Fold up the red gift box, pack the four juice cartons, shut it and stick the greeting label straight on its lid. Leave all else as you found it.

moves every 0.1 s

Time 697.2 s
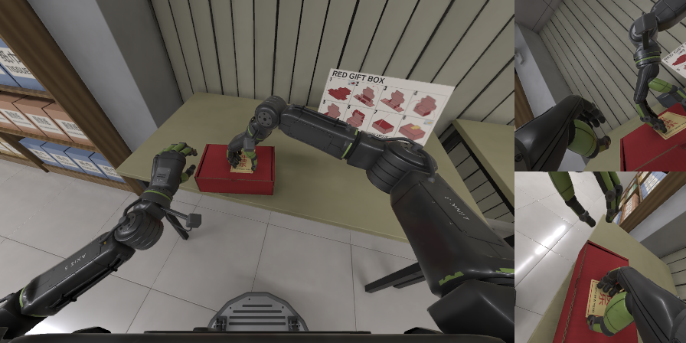C549 R491616353512599495409513539053t515514624i521582626m504582625r488580622l473582609e571570309 L453598341511557581492582443024t515473624i521434625m504434625r488433622l473431609e386605242 E500549

R501503496i501499500m501499501
hold
Ri500498500m501499501
R502499497i499498500m500499501 L501499499t500512500i500488500m500488500r500488500l500489500
R502490497m500499501 Lt500513500i500487500m500487500
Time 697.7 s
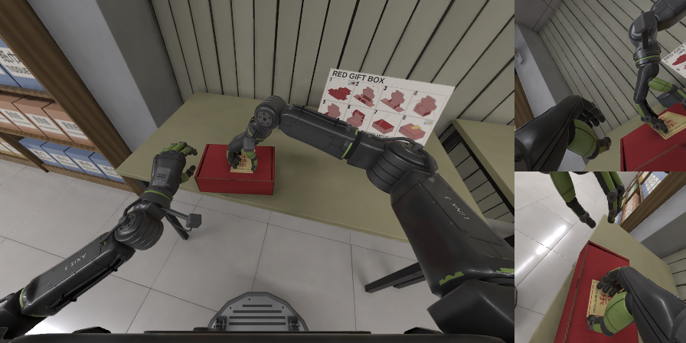C549 R491615352513599494409514539051t515514624i521580626m504581626r488580622l473582609e571570308 L453598341511557581492582443035t515478625i521428625m504428625r488427622l472425610e386605242 E500549

R507480496500501500500m500498500 Lr500489500l500490500
R516473494501503502500m500499499 Lr500496500
R530475490503506505500 Ll500498500
R546482485504509507500
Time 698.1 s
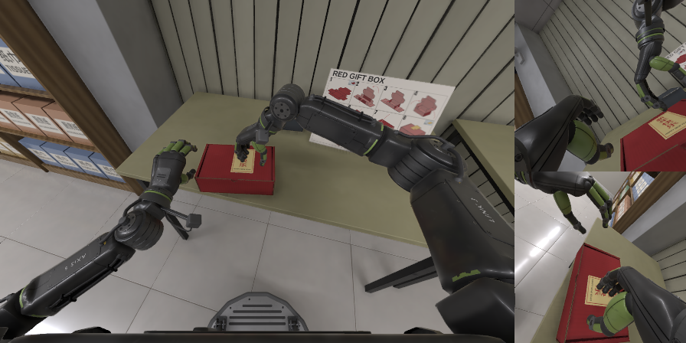C549 R500605349508600497411508545050t515514624i521580626m504579625r488580622l473582609e581567307 L453598341511557581492582443050t515485624i521421625m504421625r488420622l473419609e387605241 E500549

R556488483505511508500e563502471
R558489482505512509500e563501463
R557489481505512509500
R556490481505511509500
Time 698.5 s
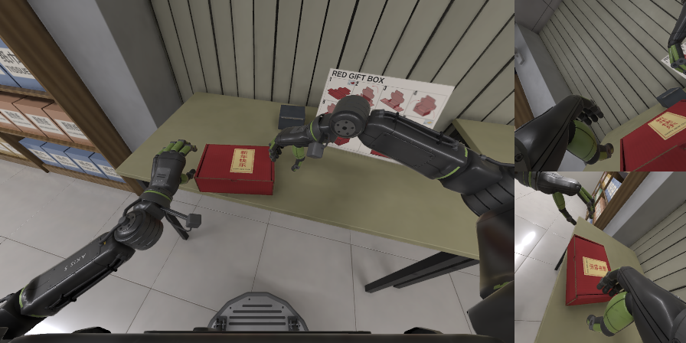C549 R525600342494600506421492560050t515514624i521580626m504580625r488580622l473582609e608568290 L453598341511557581492582443050t515486624i521421625m504421625r488420622l473418609e386605242 E500549

R548492484504509508500
R538493488503508506500
R523495492502505503500
R509498497
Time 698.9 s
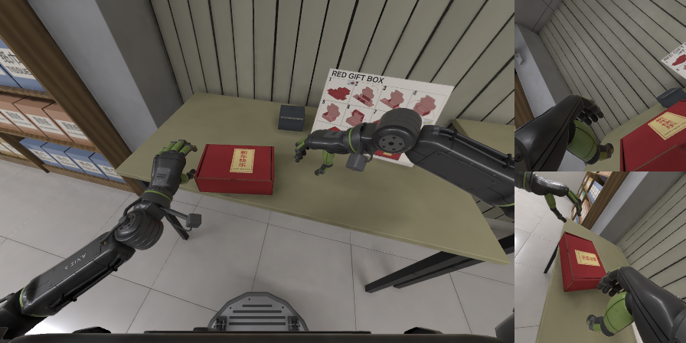C549 R538598338487599511428483567050t515514624i521580626m504580625r488580622l473582609e622567274 L453598341511557581492582443050t515486624i521421625m504421625r488420622l473418609e386605242 E500549

hold
hold
hold
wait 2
L500499498
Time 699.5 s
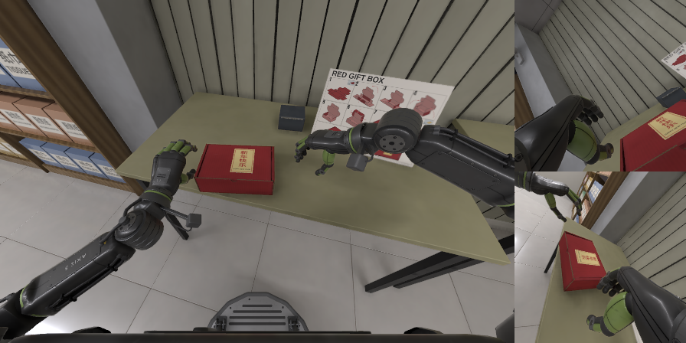C549 R538598338488599511428483567050t515514624i521580626m504580625r488580622l473582609e623567273 L453598341511557581492582443050t515486624i521421625m504421625r488420622l473418609e386605242 E500549

R500499499
hold
hold
hold
